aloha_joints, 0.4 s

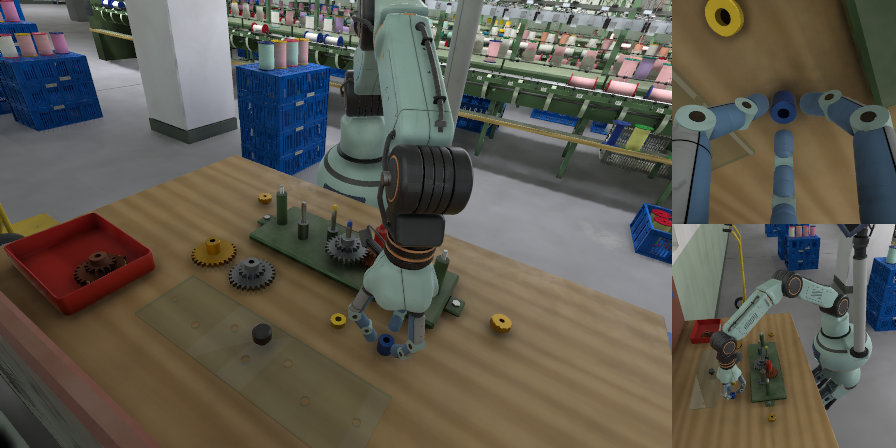R joints -35 44 66 -6 62 -83, 499 355 33, 0 0 -100, -51 86 0, 31, tips 0 -23 147, 21 12 147, -21 12 147. Torso joints 227. Base. Camera 841 449 446, -72 -42 -55, -54 84 8
[-0.604, 0.776, 1.155, -0.113, 1.075, -1.454, 0.22, 0.000, -0.023, 0.147, 0.021, 0.012, 0.147, -0.021, 0.012, 0.147, 0.227, 0.000, 0.000, 0.000]

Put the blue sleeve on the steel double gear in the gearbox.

[-0.603, 0.792, 1.161, -0.114, 1.052, -1.453, 0.04, 0.000, -0.015, 0.147, 0.015, 0.008, 0.147, -0.014, 0.008, 0.147, 0.227, 0.000, 0.000, 0.000]
